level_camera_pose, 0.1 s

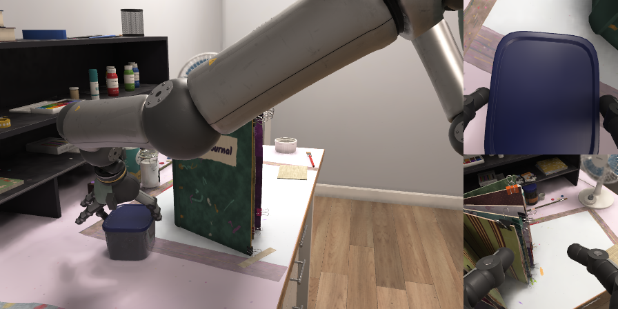R 197 52 1096, -70 44 57, 63 -1 78, 50, tips 0 -35 145, 23 102 129, 0 33 146, -23 102 129. L -232 402 901, 4 84 54, 100 -2 -5, 102, tips 0 65 145, 23 -104 128, 0 -55 146, -23 -103 128. Camera 1246, 0 28 96, 100 0 0
R549513524430544557563499578050t500500500i500500500m500500500r500500500 L442600475504584554600498495102t500500500i500500500m500500500r500500500

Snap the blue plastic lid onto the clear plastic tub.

L442601475504584554600499495087t500493502m500513501
